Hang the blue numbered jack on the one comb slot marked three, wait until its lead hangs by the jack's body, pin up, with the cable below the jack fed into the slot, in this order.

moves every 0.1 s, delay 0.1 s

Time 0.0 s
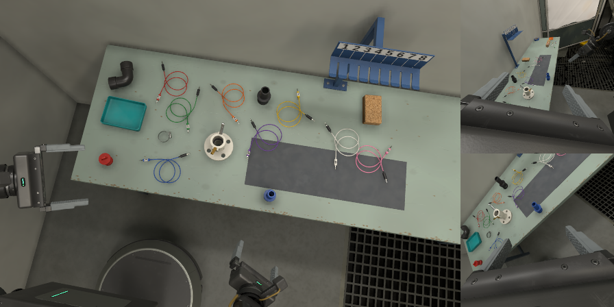C576 R519742237519578560577526442110e524692136 L422686284592536514499537407110e313702285

hold
B505500506
B515500521
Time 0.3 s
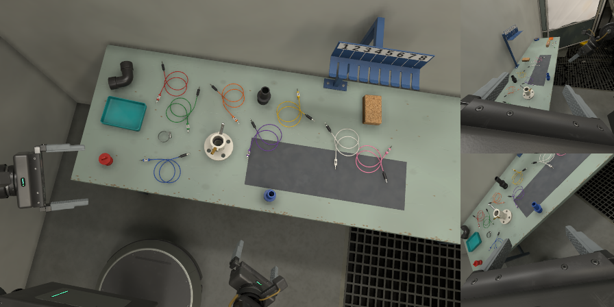C576 R519742237519578560577526442110e524692136 L422686284592536514499537407110e313702285

B529501539
R499501506 L498502506 B537502552
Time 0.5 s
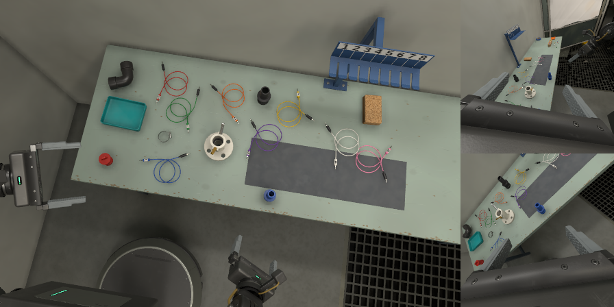C576 R517742243516578561579526445110e525692141 L419686286592536517503537407110e311702286

B538502551
R498500503 B530501540
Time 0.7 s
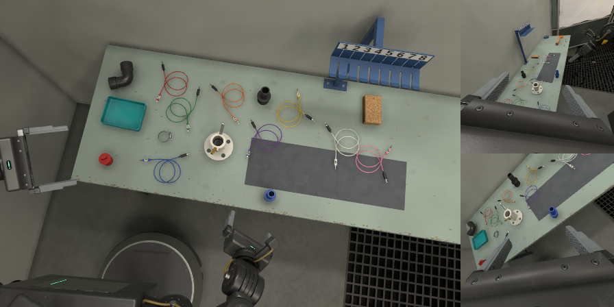C576 R513742263511578561583526451110e529692158 L411686298590536524510537408110e304701286

L500498495 B516500520
hold
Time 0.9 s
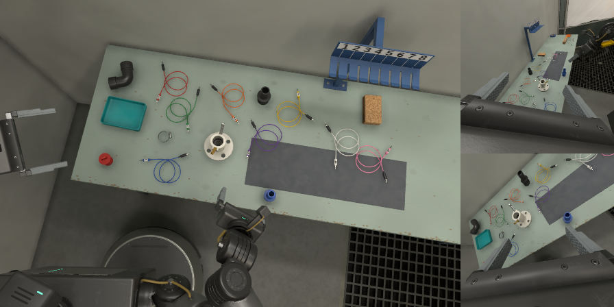C576 R508742276509579561586525455110e530692174 L404687306589536528515536408110e298702287

R503499492 L504497492
hold
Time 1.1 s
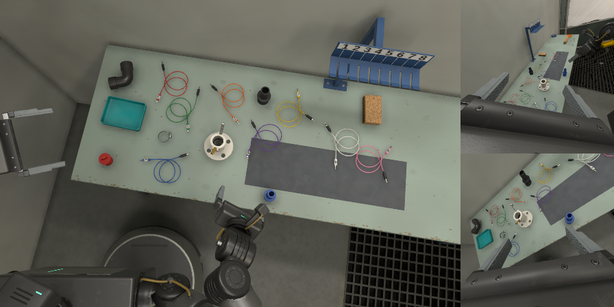C576 R508742276508578562586525456110e531691176 L404687305589536529515536408110e297702287

hold
hold
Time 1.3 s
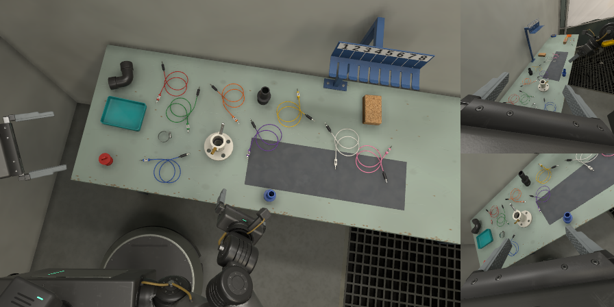C576 R509742274508578562586526456110e531692175 L406686304589536529515537408110e297701287

hold
hold
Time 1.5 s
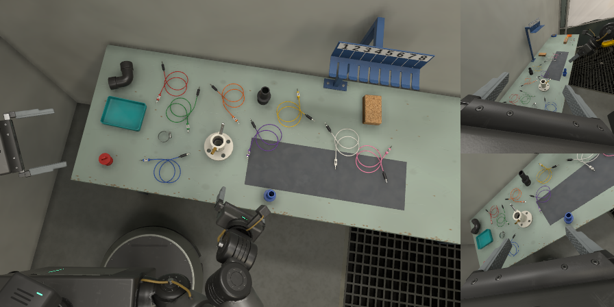C576 R509742275508578562586526456110e531692176 L405687305589536529515536408110e297702287

hold
hold
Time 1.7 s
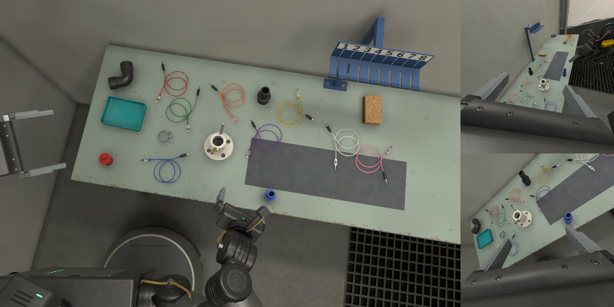C576 R509742274508578562586526456110e531692176 L405686304589536529515537408110e297702287

hold
R501502500500501503500
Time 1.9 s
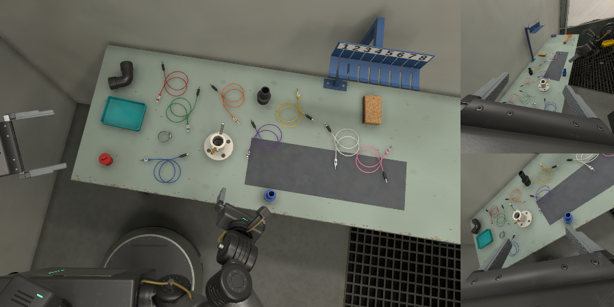C576 R509742274508578562586526456110e531692175 L405686304589536529515537408110e297702287

R504505500501502507495
R507510500501504512500
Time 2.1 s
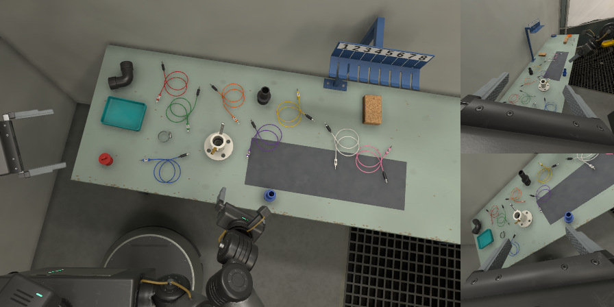C576 R509742274507578562585528455110e531693175 L405686305589536529515537408110e297702287

R508513502501505516495
R506516504500505518500
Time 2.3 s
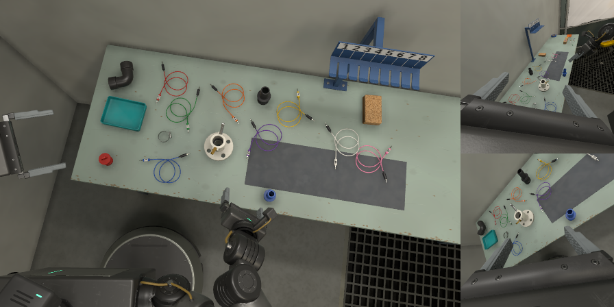C576 R510745274502578563580536453101e535698175 L405686304589536529515537408110e297702287

R504517506500505519495
R501517507499505519500
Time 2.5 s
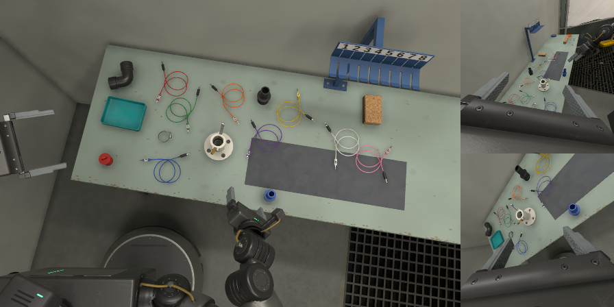C576 R512748275493577563573547451096e539705175 L405686304589536529515537408110e297702287

R499517509499504518495
R497518511498504518500
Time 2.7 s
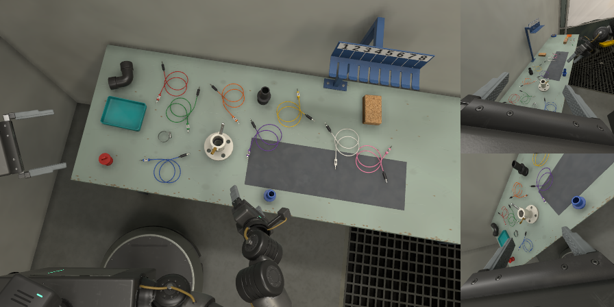C576 R512751277485576563565556448091e543713176 L405686304589536529515537408110e297702287

R494519513497504519494
R490518515495504519500
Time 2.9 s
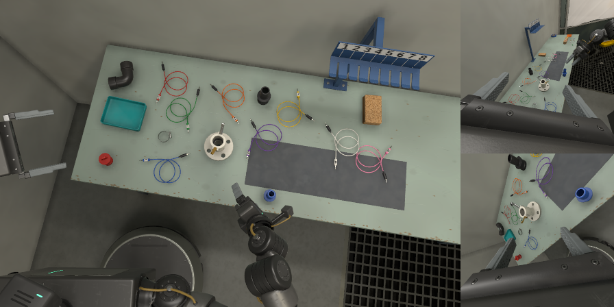C576 R511755279477574563556563446085e546719178 L405686304589536529515537408110e297702287

R486518517495504519493
R483518519494504518500
